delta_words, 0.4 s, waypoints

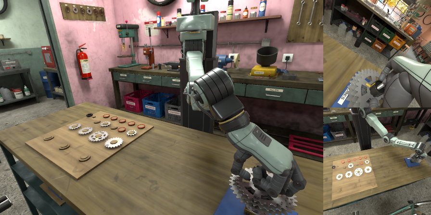R 218 337 315, 1 100 1, 76 0 -65, 31, tips 22 21 131, 21 91 132, 8 52 86, -13 49 77. Base. Camera 450, -2 37 93, 100 5 0

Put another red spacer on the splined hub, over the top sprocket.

R up 9 away 1 open 1t500500500i500499500m500500503r500500502 B500500500
